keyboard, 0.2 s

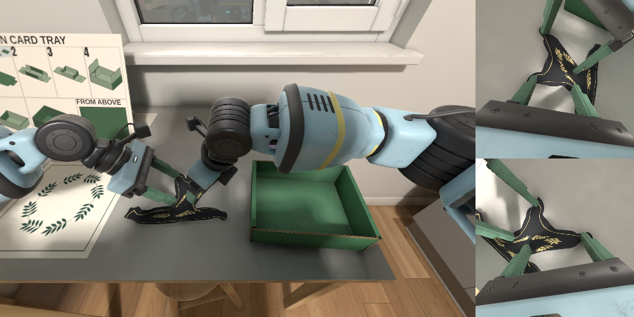R -77 358 267, -31 93 20, 54 0 84, 97. L -160 358 257, 61 79 8, 14 0 -99, 68. Base. Head 0 46. Camera 1154, 0 71 70, 100 0 0

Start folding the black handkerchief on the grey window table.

R> w1 q1 L> a1 w1 z3
